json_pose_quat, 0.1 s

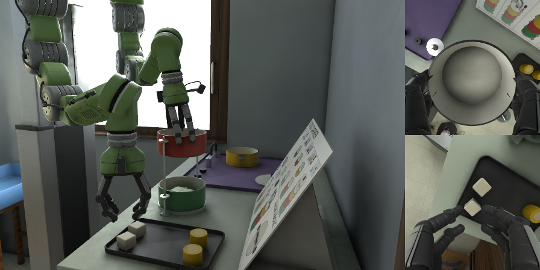R 463 -351 87, 0 0 -100, 83 56 0, 30, tips 18 -23 147, 18 23 146, -18 23 146, -18 -23 146. L 467 -93 213, 12 8 -99, 61 -79 1, 126, tips 19 73 145, 18 -74 145, -18 -72 146, -18 71 146. Base. Camera 878 -874 384, -40 90 -19, 91 40 1
{"right": {"position": [0.463, -0.351, 0.087], "rotation": [0.000, -0.467, -0.884, 0.000], "gripper": 0.030, "thumb": [0.018, -0.023, 0.147], "index": [0.018, 0.023, 0.146], "middle": [-0.018, 0.023, 0.146], "ring": [-0.018, -0.023, 0.146]}, "left": {"position": [0.467, -0.093, 0.213], "rotation": [0.020, -0.944, -0.322, -0.070], "gripper": 0.126, "thumb": [0.019, 0.073, 0.145], "index": [0.018, -0.074, 0.145], "middle": [-0.018, -0.072, 0.146], "ring": [-0.018, 0.071, 0.146]}, "base": [0.000, 0.000, 0.000]}

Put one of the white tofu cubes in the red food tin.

{"right": {"index": [0.018, 0.023, 0.147], "middle": [-0.018, 0.023, 0.147]}, "left": {"position": [0.467, -0.093, 0.209], "gripper": 0.116, "thumb": [0.017, 0.037, 0.151], "index": [0.020, -0.020, 0.149], "middle": [-0.016, -0.024, 0.150], "ring": [-0.016, 0.018, 0.148]}}
